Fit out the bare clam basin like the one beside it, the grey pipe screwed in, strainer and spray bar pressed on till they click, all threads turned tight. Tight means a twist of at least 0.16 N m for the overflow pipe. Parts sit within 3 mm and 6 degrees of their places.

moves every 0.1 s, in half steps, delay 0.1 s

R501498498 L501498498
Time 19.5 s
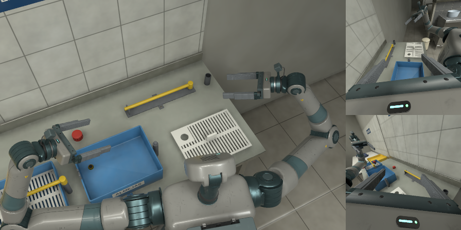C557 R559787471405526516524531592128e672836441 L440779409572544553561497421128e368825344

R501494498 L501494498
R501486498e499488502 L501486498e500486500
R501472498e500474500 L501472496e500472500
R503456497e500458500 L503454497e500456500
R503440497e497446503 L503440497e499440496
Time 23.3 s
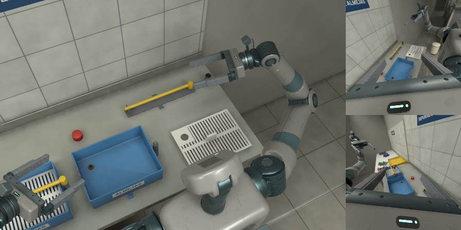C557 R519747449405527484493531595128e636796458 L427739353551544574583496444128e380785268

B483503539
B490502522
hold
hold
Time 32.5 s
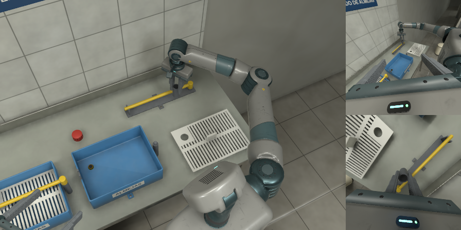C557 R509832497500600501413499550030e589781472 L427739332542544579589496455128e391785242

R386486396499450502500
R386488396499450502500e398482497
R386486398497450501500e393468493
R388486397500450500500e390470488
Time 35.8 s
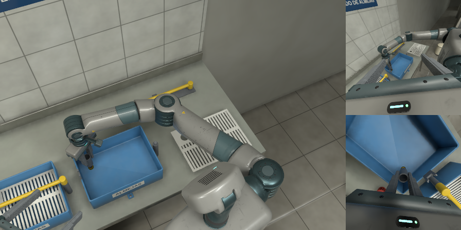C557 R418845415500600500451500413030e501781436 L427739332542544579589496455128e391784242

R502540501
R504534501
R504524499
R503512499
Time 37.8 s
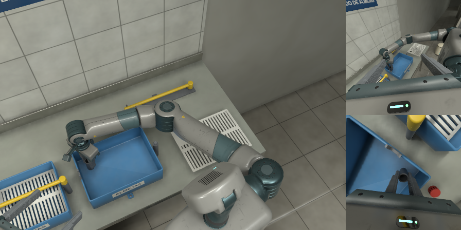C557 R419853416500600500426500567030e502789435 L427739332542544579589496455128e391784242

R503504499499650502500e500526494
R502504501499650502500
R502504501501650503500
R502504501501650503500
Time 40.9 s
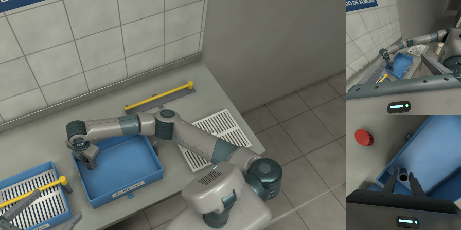C557 R418853415500600500588500452041e501799432 L427739332542544579589496455128e391784242

R504502501500382500500
R502498501500362500500
R503498499500354500500
R503498499500350500500
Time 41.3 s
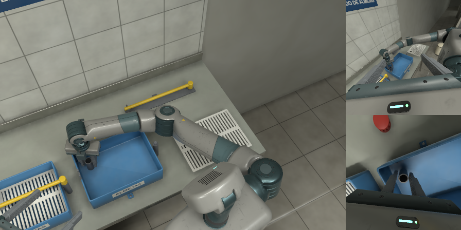C557 R418854415500600500600500503041e501795434 L427739332542544579589496455128e391784242

R504496499500350500500
R504496501500350500500
R504496499500350500500
R504498501502350501500
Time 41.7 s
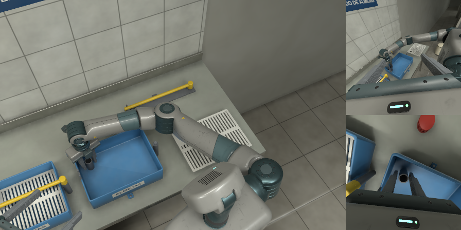C557 R418854415500600500568500573041e502791435 L427739332542544579589496455128e391784242

R503498499500348500500
R502498501500348500500
R503498499500348500500
R503496499500350500500
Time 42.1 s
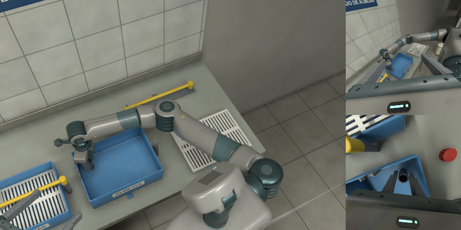C557 R418854415500600500496499600041e502789435 L427739332542544579589496455128e391784242

R504496501502350501500
R504496499502350501500
R504498499500348500500
R503498499501348498500
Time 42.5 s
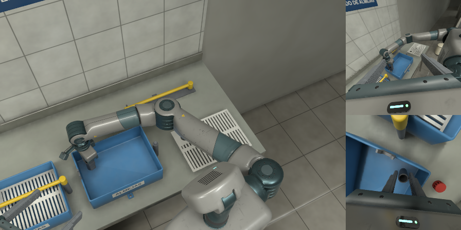C557 R418854415499600501426499567041e502786436 L427739332542544579589496455128e391784242

R502498501501348498500
R503496499500350500500e497498497
R503496499500350500500
R504498501500350500500
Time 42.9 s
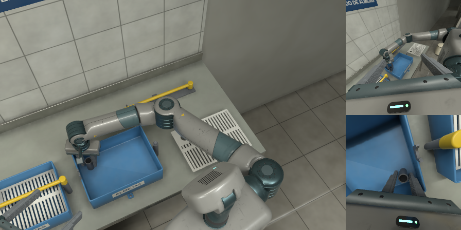C557 R418854415500600500400500494041e502785436 L427739332542544579589496455128e391784242

R504498501502352501500
R504498501502366501500
R503498499502392501484
R503498499500452500500
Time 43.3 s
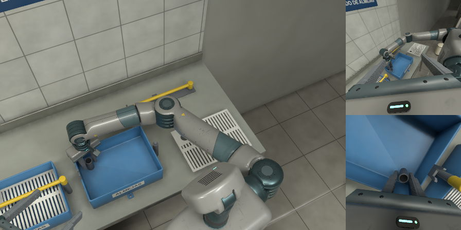C557 R418854416499600500432500426041e502784437 L427739332542544579589496455128e391784241

R503498499500514500500
R504498499500574500500
R504498499500614500500
R504498499500638500500 L504498499
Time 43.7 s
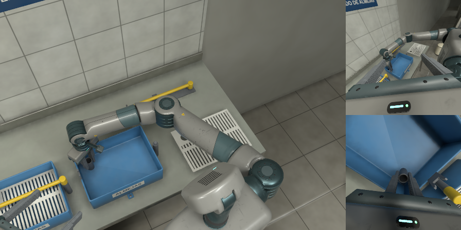C557 R418854415499600500441500420030e502784437 L427739332542544579589496455128e391784241

R504498499498648499500
R504498499497650501500e497516495
R503498499497652501500
R503498499497652501500
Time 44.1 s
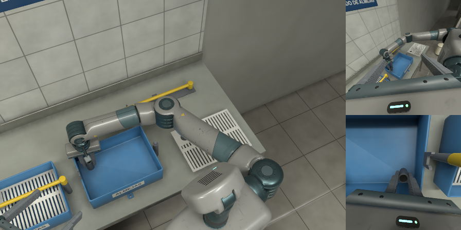C557 R418854416500600501402500480030e502785436 L427739332542544579589496455128e391784241

R503498499497652501500
R503498499499652502500
R503498499499654502500
R503498499499654504500
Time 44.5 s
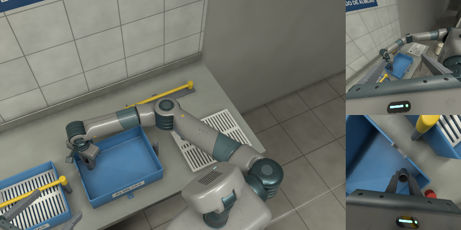C557 R418854415500600501417500556030e501786436 L427739332542544579589497455128e391784242

R502498501499654504500
R502498501499652504500e499518497
R502498501499652504500
R502498501501652503500
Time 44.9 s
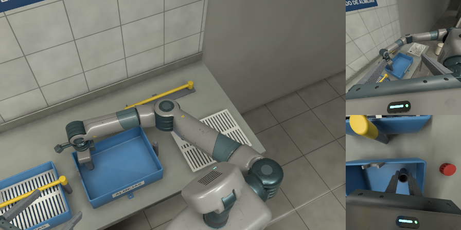C557 R419854415500600500483500599030e501788435 L427739332542544579589496455128e391784242

R502498501501652503500
R502498501501654503500
R502498501501654503500e499524491
R502498501501654503500
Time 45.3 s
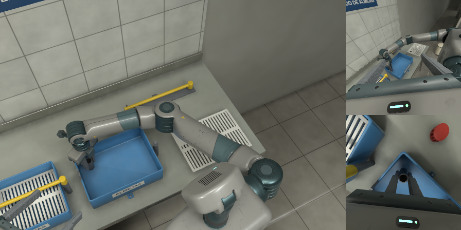C557 R418854415500600500559500581030e501790435 L427739332542544579589496455128e391784241

R502498501501652503500
R502498501501652503500
R502498501501650503500
R502498501501636503500
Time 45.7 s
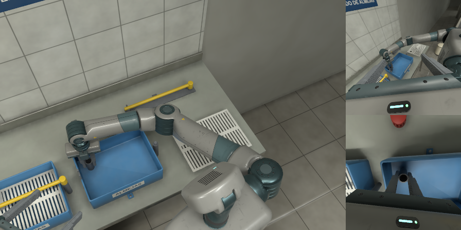C557 R418854415500600500599500514030e501794434 L427739332542544579589496455128e391784242

R504498501501614503500
R504498501501576503500
hold
R504498501502518501500
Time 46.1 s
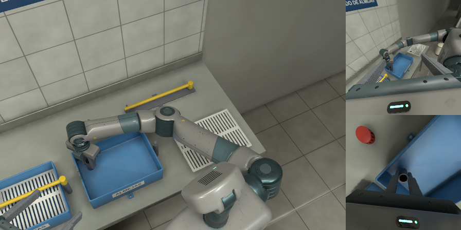C557 R418854415500600500588500452030e502796433 L427739332542544579589496455128e391784242

hold
hold
hold
R504498501502472501511
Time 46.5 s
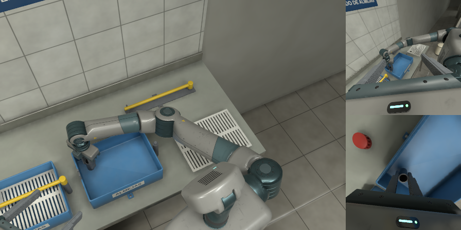C557 R418854415500600500583500445030e501797433 L427739332542544579589496455128e391784242

R504498501502442501500
R504498501502404501500
R503496499500376500500
R503496499500358500500
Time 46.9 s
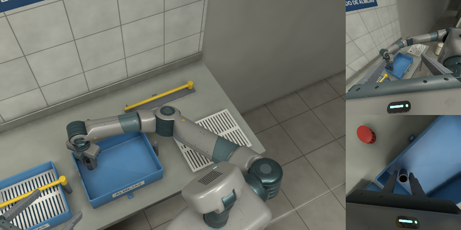C557 R419854416500600501593500464041e502796434 L427739332542544579589496455128e391784242

R503498499500350500500
R503498499500348500500
R503498499500348500500
R503498499500346500500
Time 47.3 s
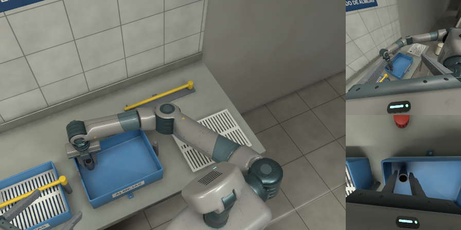C557 R418854416500600500592500538041e502792435 L427739332542544579589496455128e391784242

R502498501502346501500
R503496499500346500500e498488499
R504498499500346500500
R504498499500346500500
